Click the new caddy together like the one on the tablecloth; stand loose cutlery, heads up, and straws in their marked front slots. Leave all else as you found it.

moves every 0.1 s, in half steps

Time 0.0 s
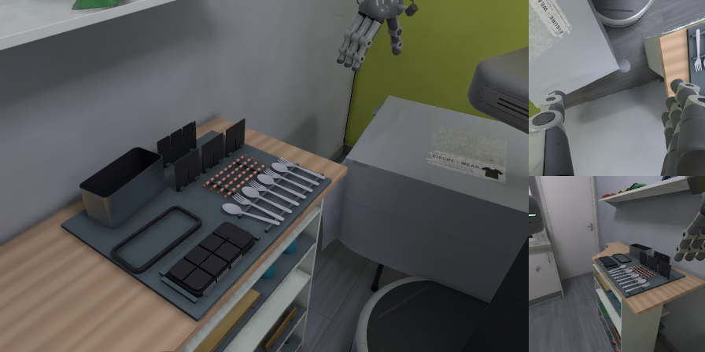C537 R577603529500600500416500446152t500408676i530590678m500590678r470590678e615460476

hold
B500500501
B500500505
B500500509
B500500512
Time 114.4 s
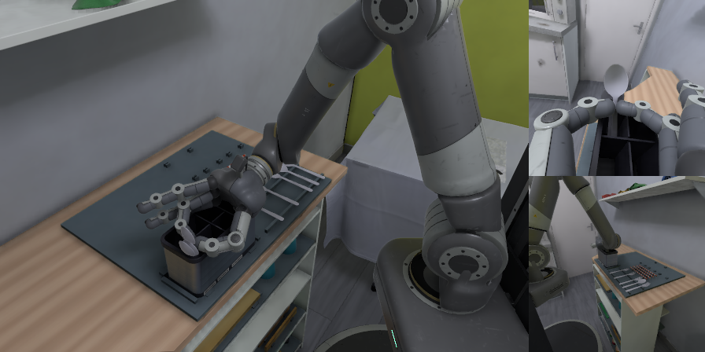C537 R470633376441527424419482557000t500485658i530598676m500509660r470598675e546532387

hold
R500500500502500501500
hold
hold
R502498501t500503498i500500499m500494497
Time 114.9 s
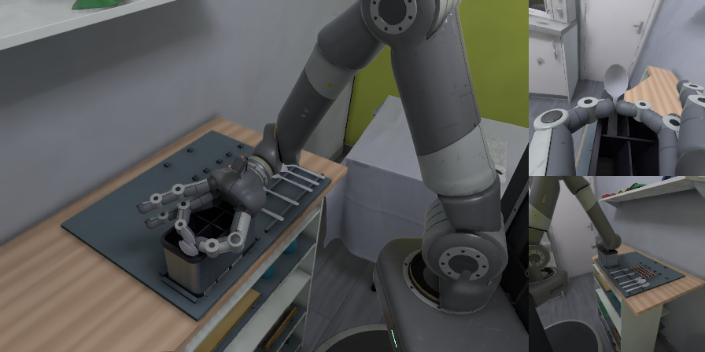C537 R470633376441528424420481556000t500485658i530598676m500509660r470598675e546532387

R505496504500500497500t500501499i500500499m500498499
R509494511499502492500t500499500i500501500m500501500
R516490518499506486500t500498500i500501500m500502500
R526482535499510473500t500496500m500504500
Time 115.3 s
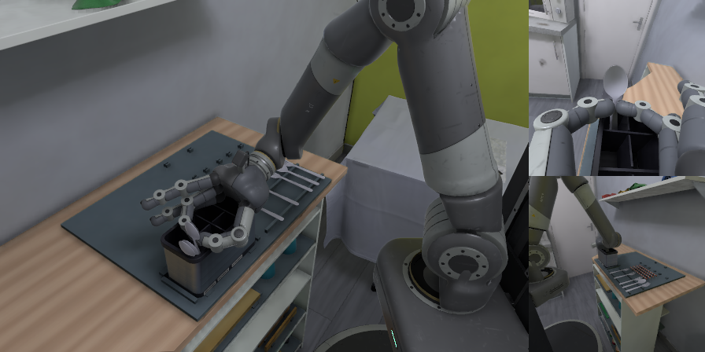C537 R472632378441531426420487558001t500485658i530599675m500509660r470598675e550530386

R534478549500514463500t500491500i500508496m500511500r500509495
R540480562502518460500t500491500i500515491m500512500r500515491
R539484572505522457500t500494500i500514491r500516490
R537488575504524454500i500515488r500514490
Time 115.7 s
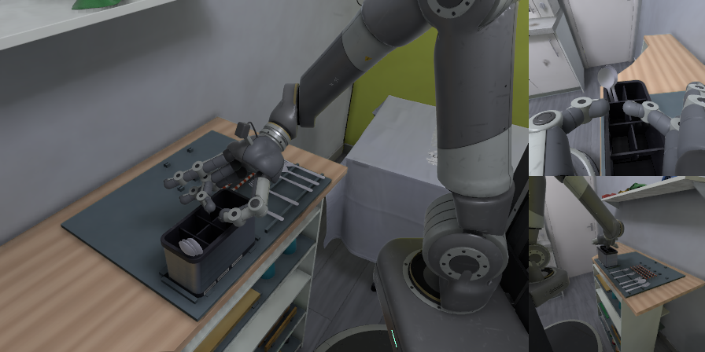C537 R480628392443549434428510569020t500477658i530610669m500520660r470610668e563525381

R535490576506526455500i500513489r500512491
R535490576506526455500i500512490r500510492
R538490576506524455500i500510492
R537494578507524454500r500503497
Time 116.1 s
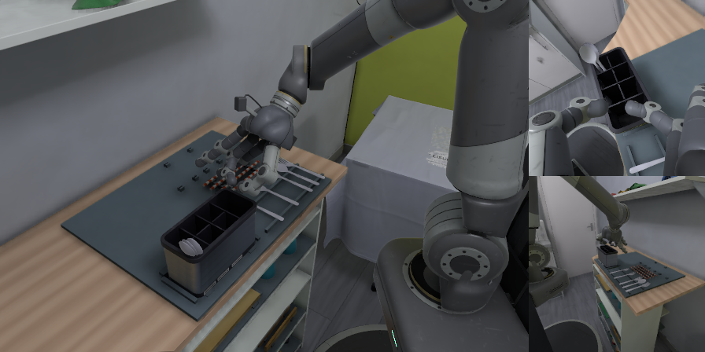C537 R489626409451569447450528582023t500476658i530618663m500522661r470623659e571524379

R535500576507526454500i500506494
R535508576508528460500i500504496
R537518578511528465500i500504497r500504497
R540528580513530469500i500503497
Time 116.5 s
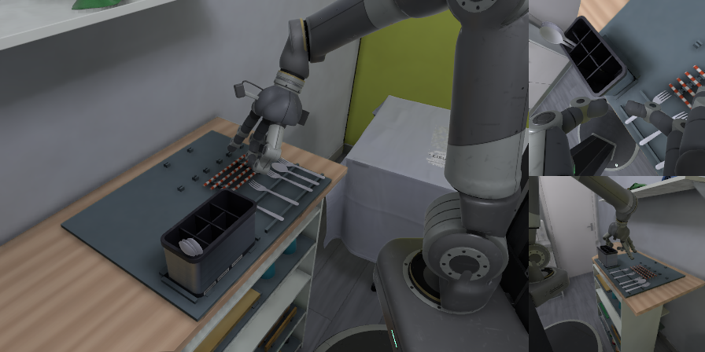C537 R498628427465585460479534592023t500476658i530621660m500522661r470622660e569524380

R541534581513532472500i500504496r500503497
R543540580513532475500i500502498
R543544580516534474500i500501499
R543546580516534474500e457510511
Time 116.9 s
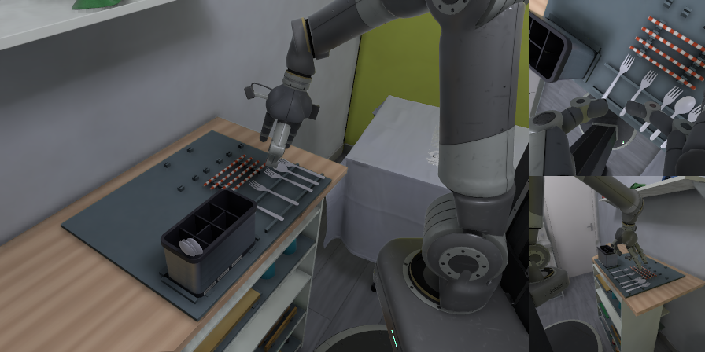C537 R507637446476594477510526596023t500476658i530625657m500522661r470625657e564526383

R541544579516532474500e447516513
R541546579515532473500
R540548577516534474500
R531552563518534476500
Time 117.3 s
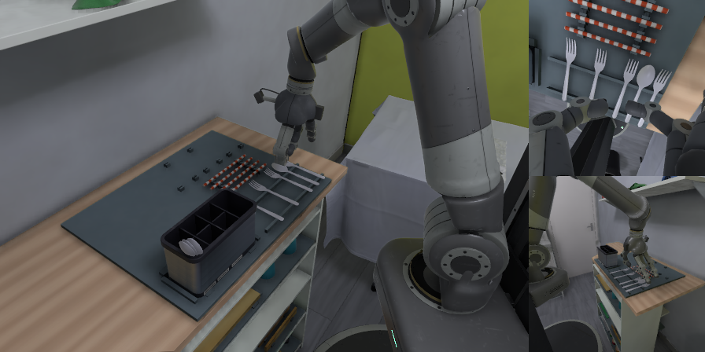C537 R517647464490599492539511591023t500476658i530624657m500522661r470625657e551530387

R521552544518532479500
R509542523516524484500
R504530508512516489500
R502516501507508495500
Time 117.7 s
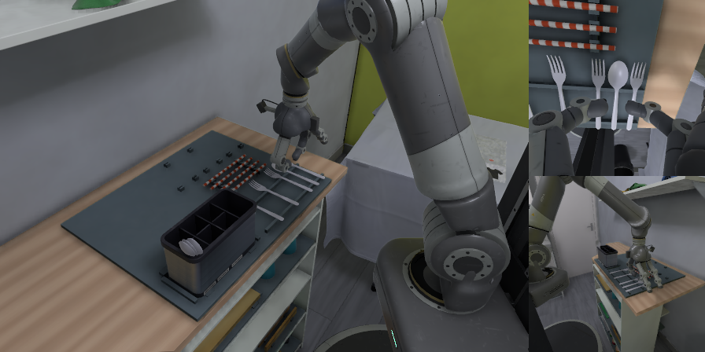C537 R520656470502600503556496582023t500476658i530625657m500522661r470625657e541534387

hold
hold
hold
R500514497501500498500t500504500m500495499
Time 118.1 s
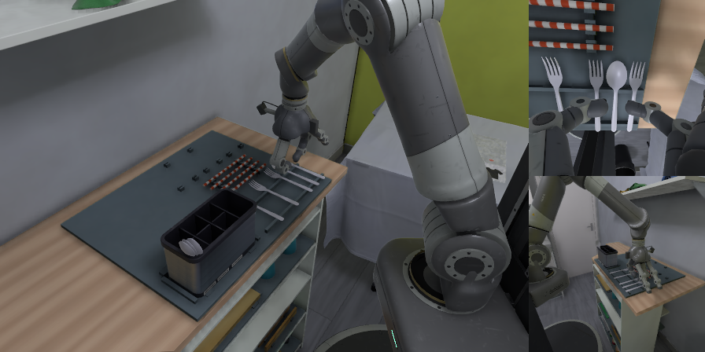C537 R520656470503600504557495582023t500476658i530625657m500522661r470625657e541534387

R501528498t500505500
R500530500m500494500
R500524500t500504500m500495500
R500514500t500503500m500495500
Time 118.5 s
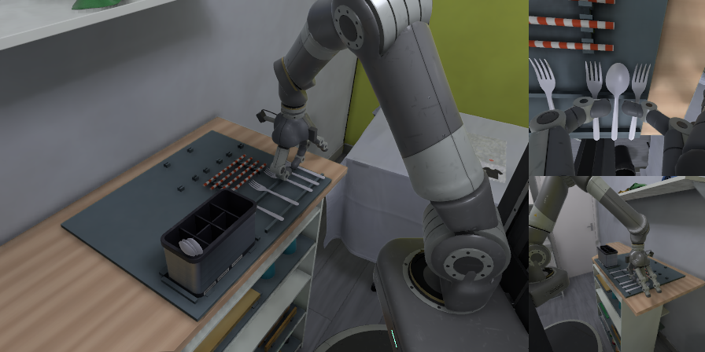C537 R520662470504600504557494582013t500480658i530625657m500516660r470625657e537537389

R500506500t500503500m500495500
Rt500503500m500495500
R501504498t500503500m500495500
Rt500504501m500495500
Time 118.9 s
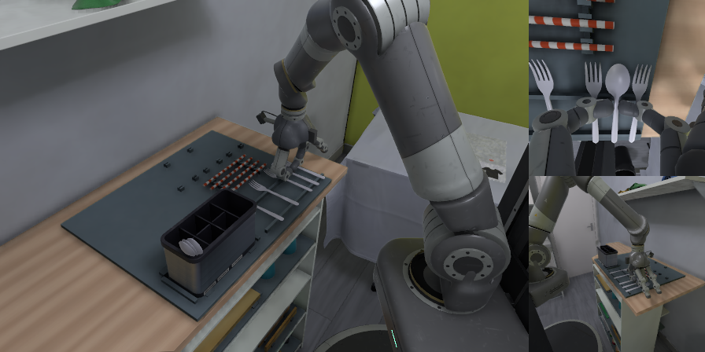C537 R520663470503600504557495582003t500484657i530625657m500511660r470625657e537537389

R500500500m500496500
R500494500t500500501m500499500
R500484500t500500499i500499501m500497498r500499501
R501466498t500502498i500494505m500494496r500494506
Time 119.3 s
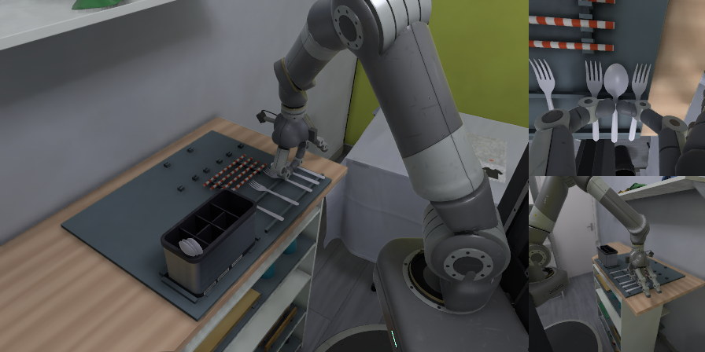C537 R520661470503600504557495582000t500485658i530624657m500509661r470625657e538536388

R500456500t500504497i500493506m500492495r500493506
R500470500i500492506r500493506
Rt500505497i500492506r500492506
R500500500i500492506m500492496r500492506
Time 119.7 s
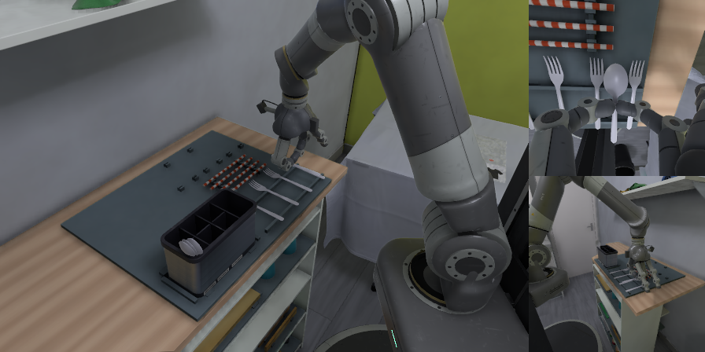C537 R521655470503600505557494582000t500485658i530616664m500508660r470617664e541534386

Ri500492505r500492506
R500498500i500492505r500492505
R498492499496494505500i500492505r500492505
R498482496491486511500i500492505
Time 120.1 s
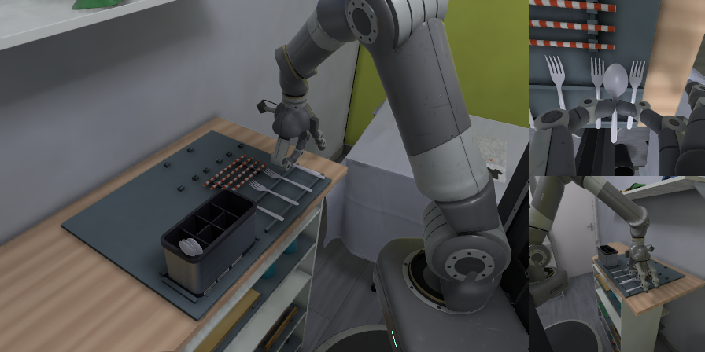C537 R520654470502600503556496583000t500485658i530607670m500508660r470607671e542534387

R501472493485476518500i500492505r500493504
R499462489479468525500i500491504
R496460486477466528500
R496460483477466528500
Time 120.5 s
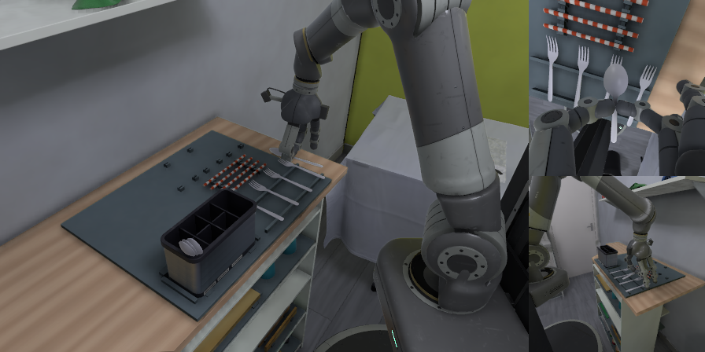C537 R520647467486598488535516592000t500485658i530596675m500508661r470600674e551531392

R493464481477464528500i500498501r500498501
R491464477477464528500
R487462463480470527500
R480458446485474527500
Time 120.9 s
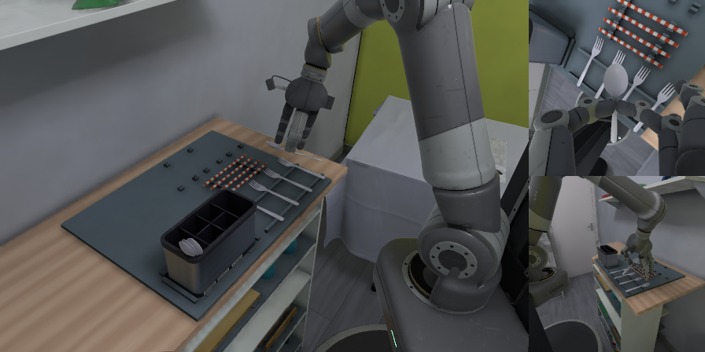C537 R517638461472590468505535593000t500485658i530594676m500508661r470599675e555531397

R474458431490478528500
R467464421493480528500
R464470415494482526500
R462474411494482526500
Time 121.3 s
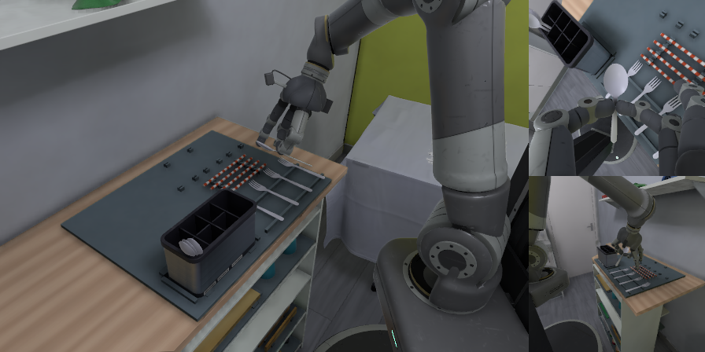C537 R510630444460581458482539591000t500485658i530594676m500508661r470599675e564527390

R464474412494482526500
R462474411494482526500
R462474411494480526500
R462474411494480526500
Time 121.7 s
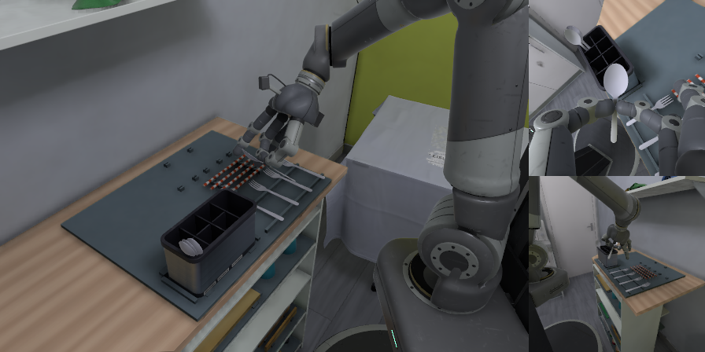C537 R501624424452571448462536585000t500485658i530594676m500508661r470599675e571524383

R462474411494482526500
R462476411494482526500
R461476413494482526500
R458478416493482528500
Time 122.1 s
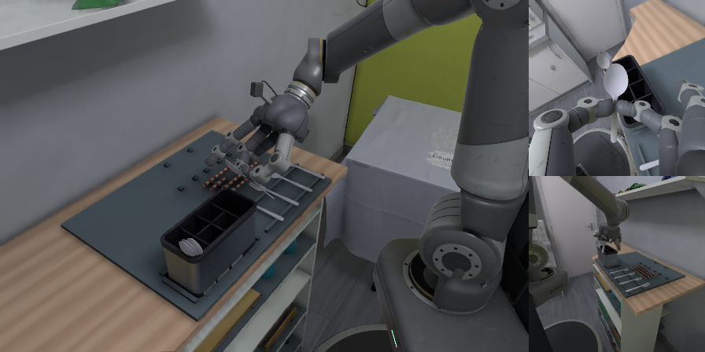C537 R492618404447558439443529577000t500485658i530594676m500508661r470599675e576523378

R456482419496480530500
R454488425500480534500
R450492429504482539500
R449496434507482545500
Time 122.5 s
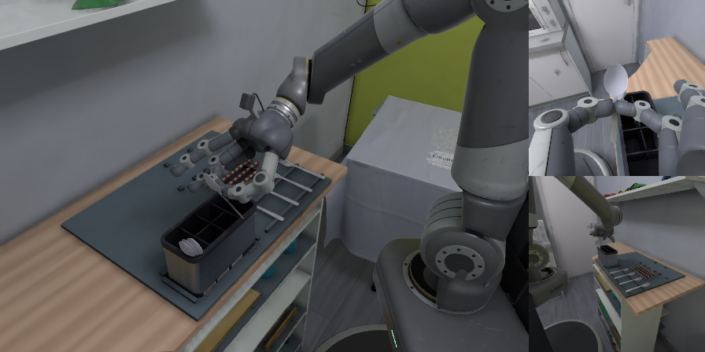C537 R482614386444544430427512567000t500485658i530594676m500508661r470599675e574523377

R449504439508484546500
R451512449507486542500
R464528468504490529500
R477542486503494515500
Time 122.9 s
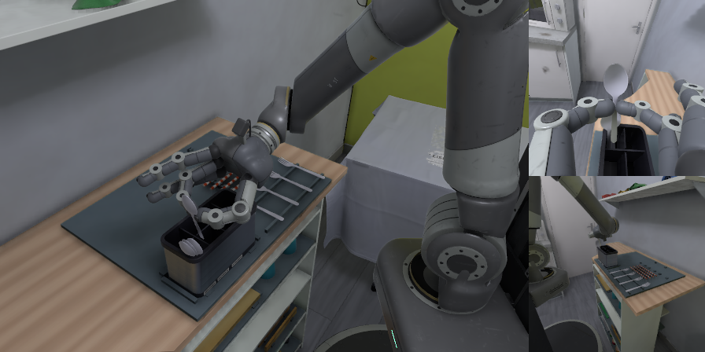C537 R472617375441531426420485558000t500485658i530594676m500508661r470599675e565525380

R490552499502498507500t500506496m500493496r500498500
R496558507500500503500
R499554510
R501546508r500498501
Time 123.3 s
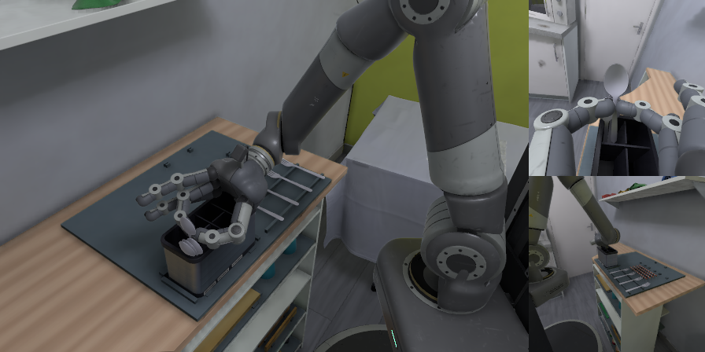C537 R470628376441529425420482557000t500485658i530594676m500509661r470597675e553529386

R501532506
R500518503
hold
R500502500
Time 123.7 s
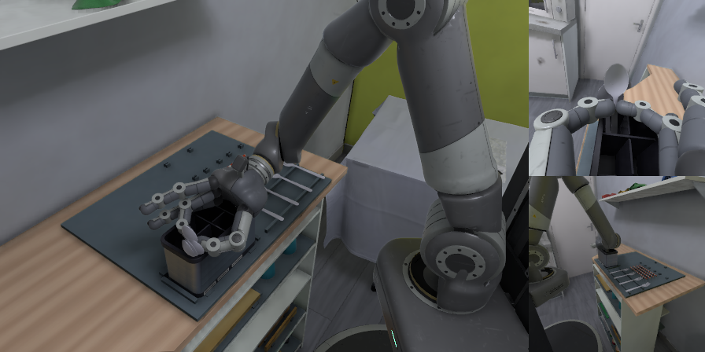C537 R471633376441529425420482557000t500486658i530594676m500509661r470595676e549531388

hold
hold
R502498501t500504498m500494497
R502496504t500501499m500498499
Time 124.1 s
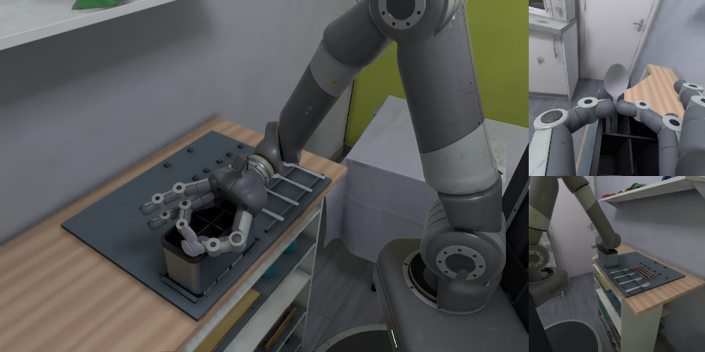C537 R471633376441529425420482557000t500486658i530594676m500509661r470595676e549531388

R508494509499502492500t500499500m500501500
R517488520498506483500t500497500m500502500
R529480537499510473500t500496500m500504500
R538476555500514463500t500491500i500510495m500511499r500510495
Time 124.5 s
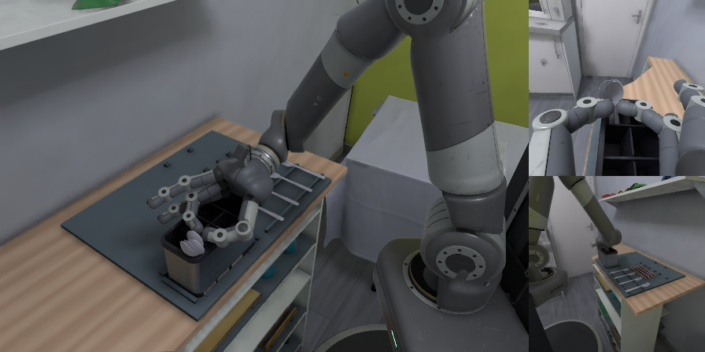C537 R474631381441536427421493561004t500484658i530594676m500510661r470595676e555528386

R542480569502520457500t500491500i500519489m500512499r500519490
R544484578503524456500t500494500i500520489r500520488
R544488581506526455500i500519487r500516489
R543490586507526454500i500512491
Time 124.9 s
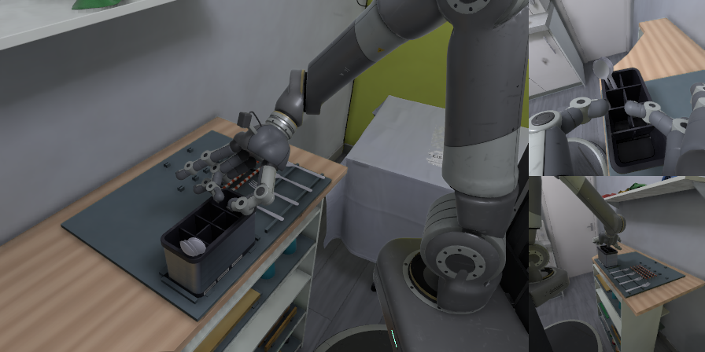C537 R484627398445556439435516574022t500476657i530615665m500522660r470613666e568525381

R542490584507524454500i500509493
R540492583506526455500r500506495
R537500580506526455500i500503497
R532508574507528454500r500506495
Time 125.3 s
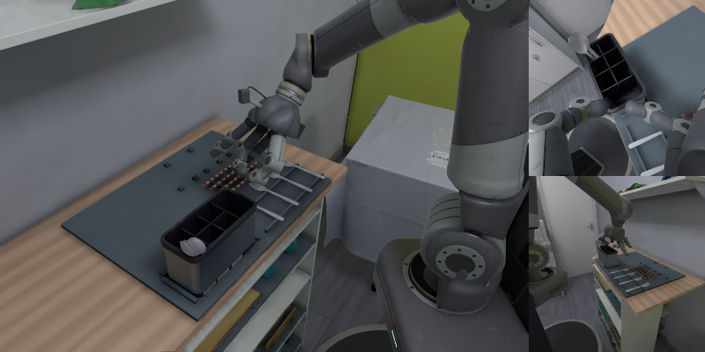C537 R494626417456576451459532586023t500476657i530624658m500522660r470616665e572524380

R523520563510532456500r500504497
R517528548512534463500r500505496
R510534537517536467500r500505496
R506540531518538469500r500505496
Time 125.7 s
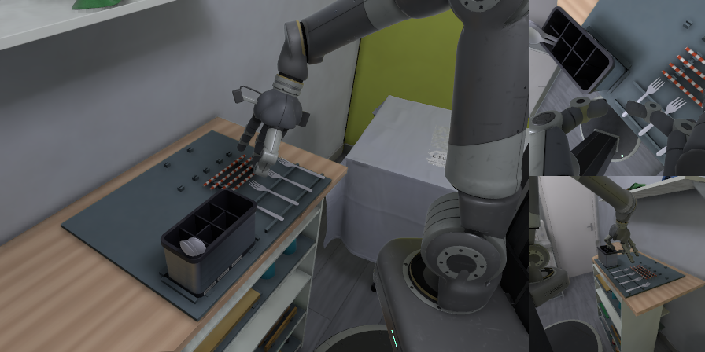C537 R498632429470590468493531595023t500476657i530624657m500522660r470620661e570524380

R501546527517540470500r500505496
R498550524517540470500
R496552523518538469500
R496554520520538470500
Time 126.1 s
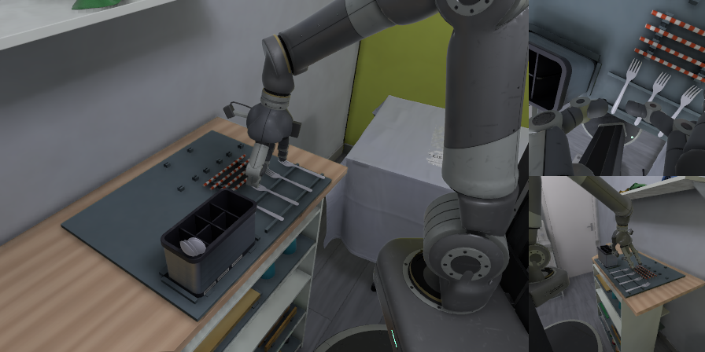C537 R499643436485598487529517594023t500476657i530624657m500522660r470623659e565525380

R493558512519540474500r500502498
R490556502519536477500
R491544495516526484500
R492530494511516491500r500503497
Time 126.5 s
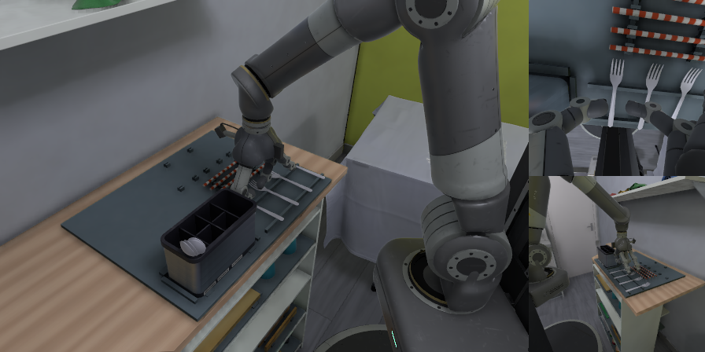C537 R497654437501600502554498584023t500476657i530624657m500522660r470623659e554528379

R498514496505508497500
hold
hold
hold
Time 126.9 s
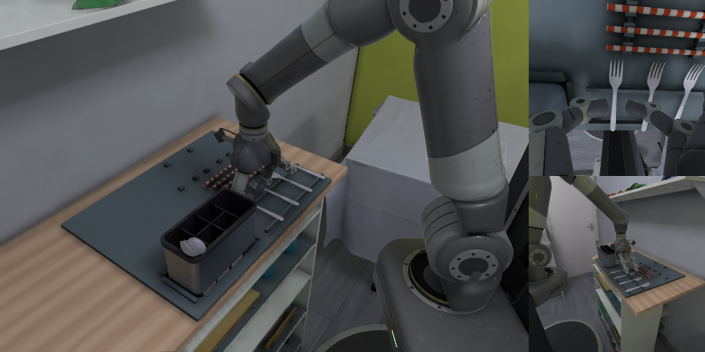C537 R497656437502600504557495582023t500476657i530624657m500522660r470623659e552528379

R500502497501510498500
R500502497500520497500t500500501
R500502497498522499500
R501500498500520500500
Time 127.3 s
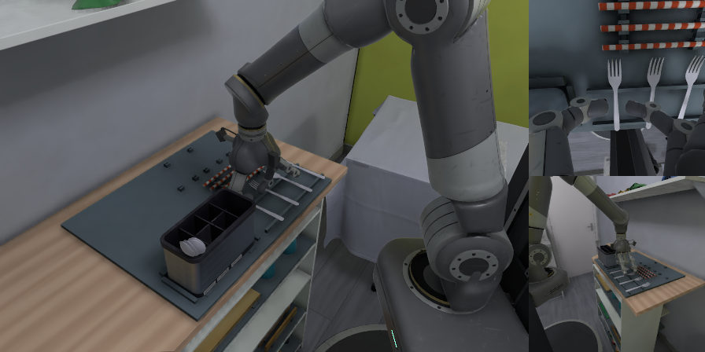C537 R497657437504600503566495575023t500476658i530624657m500522660r470623659e551529378

R501500498
R500500500501504498500
hold
R500500500500500500500
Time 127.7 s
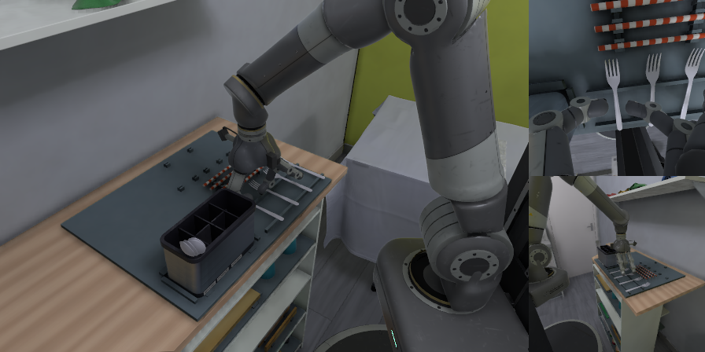C537 R497657436504600504570494571023t500476658i530624657m500522660r470623659e551529378

R500502500t500504500m500496500r500502498
R500514500t500505500m500495500
R500526500m500495500
R500528500t500504500m500495500
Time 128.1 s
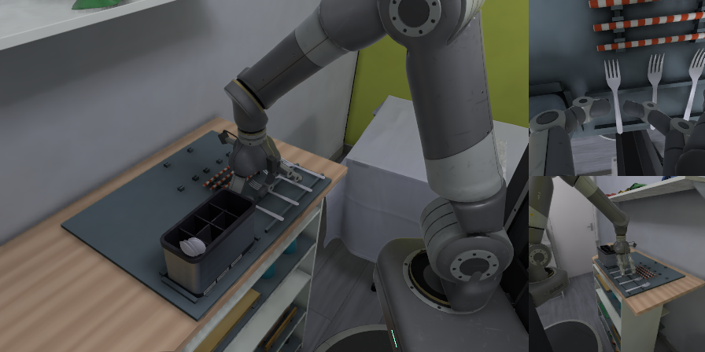C537 R497660436504600504570494571015t500480658i530624657m500518660r470622660e549529379

R500522500t500503500m500495500
R500514500t500503500m500495500
R500508500t500504499m500495500
Rt500504500m500495500
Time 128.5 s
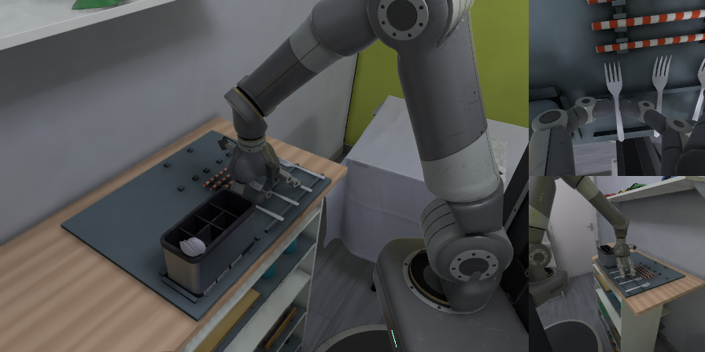C537 R497663436504600504570495571006t500483658i530624657m500513660r470621660e547530379

Rt500504500m500495500
Rm500495500
R502500501t500504500
R502494501t500500499i500500501m500497498
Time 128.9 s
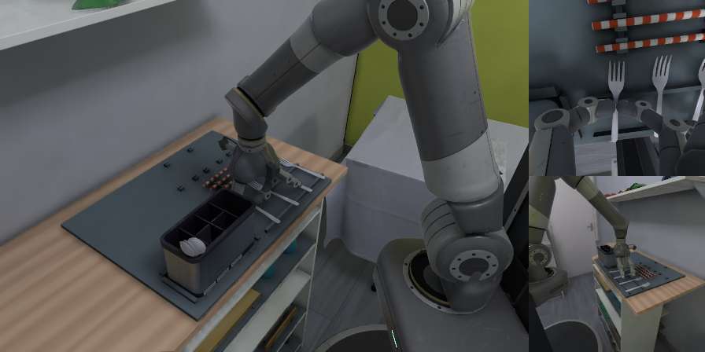C537 R497663436504600504570495571000t500486658i530624657m500509661r470621660e547530379

R502484501t500502498i500497503m500495496r500500499
R502466501t500503497i500493506m500492494r500496503
R500456500t500503498i500493506m500495497r500493506
R500470500t500502499i500492506m500497499
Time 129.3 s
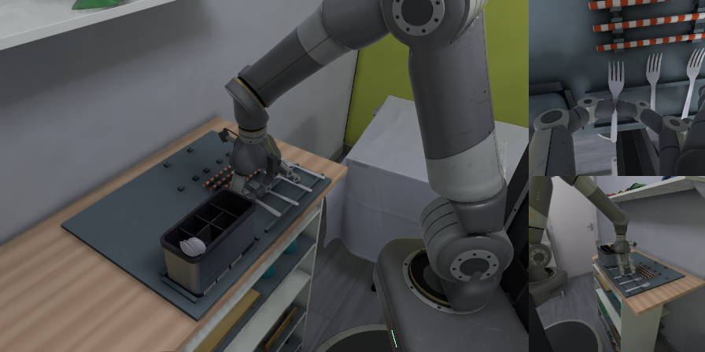C537 R497656437504600504570495571000t500485658i530619661m500508660r470615665e551529378

R500490500i500492506m500498499
Rt500502498i500492506
Rt500503498i500492505m500497498r500501499
R500498500499498502500
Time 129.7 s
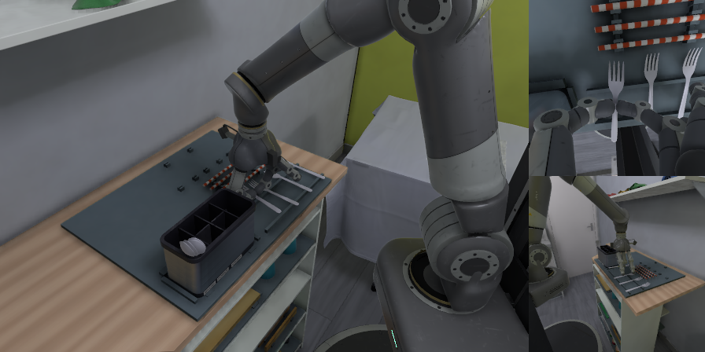C537 R497655437504600504570494571000t500485658i530610668m500509660r470614666e552528378

R500494500496492505500
R503486500492486509500m500496498r500498501
R506472499486478517500
R507464501482468524500i500498501m500495497r500496503
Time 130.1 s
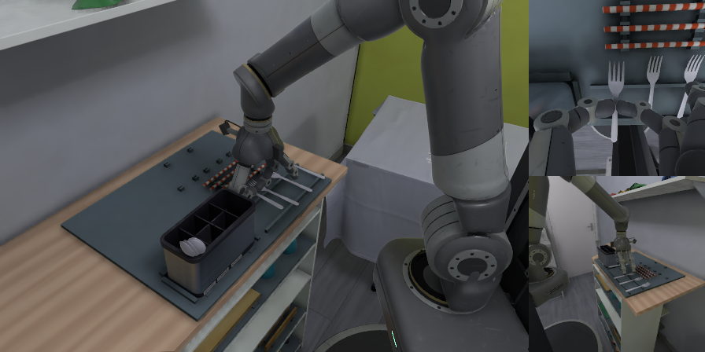C537 R498652436496600498562504579000t500485658i530607670m500509660r470612667e557527379

R506462499481464526500t500504498i500495503m500494497r500493504
R504462495478462526500i500493504r500492505
R504464493478462526500t500505497i500493504m500493496
R503464490480464527500i500493504m500492496r500493504
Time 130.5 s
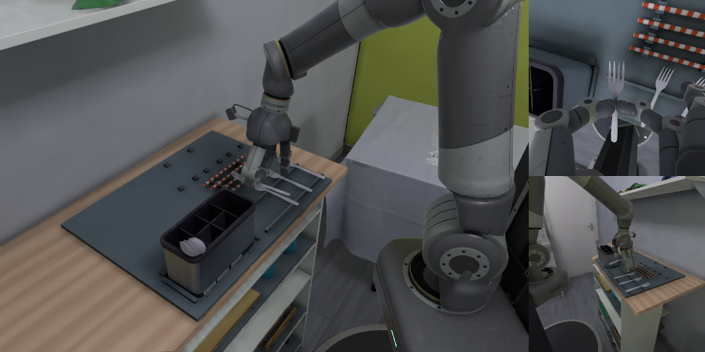C537 R498643435480596479534527590000t500485658i530601673m500509660r470605671e563526382

R503462481484464528500i500495503r500494503
R499458473487464531500i500496502
R498456462489466535500r500496502
R497456453492468538500r500496502
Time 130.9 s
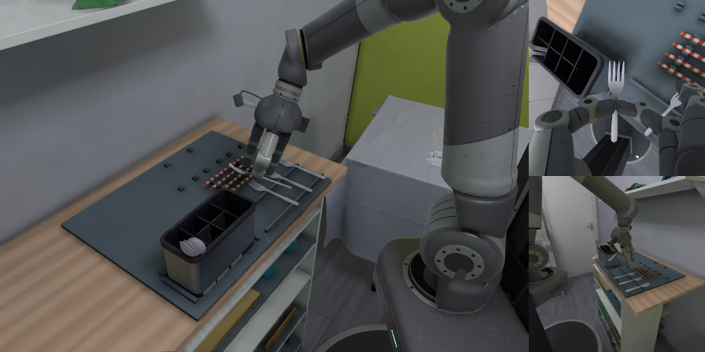C537 R498634429466586462500540592000t500485658i530596676m500509661r470599674e568525383

R494458445494470539500
R490462440494470539500
R489464439495470537500
R489464439495470537500
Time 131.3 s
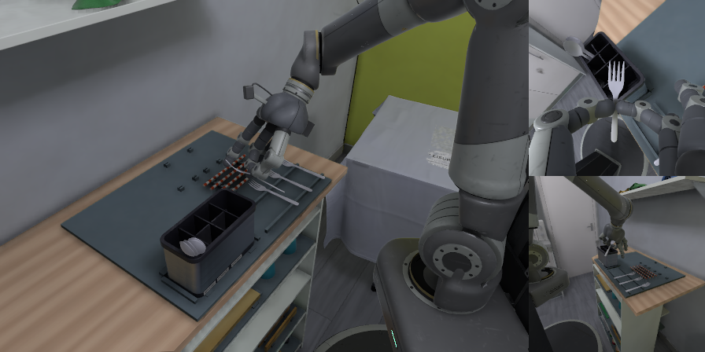C537 R496624415452572450467538586000t500485658i530595676m500509661r470596676e575523379

R486468436494468539500
R479472438495468540500
R473478439498470540500
R469482437502474541500
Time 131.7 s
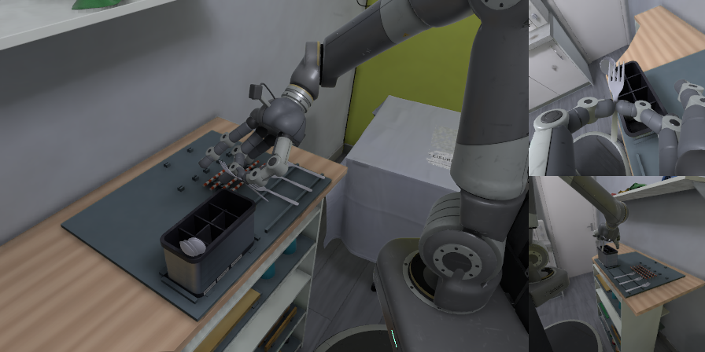C537 R491617401446555436438525574000t500485658i530595676m500509661r470596676e575523379

R463488438507478542500
R458494438511480543500
R454500443511480543500
R457508451509482539500
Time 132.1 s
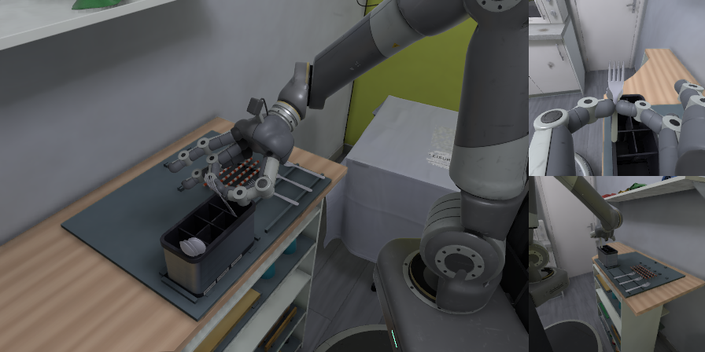C537 R482615387442541430422497563000t500485658i530595676m500509661r470596676e572524379

R467524467507486529500
R480540483504492517500
R490550499
R496556507499500502500
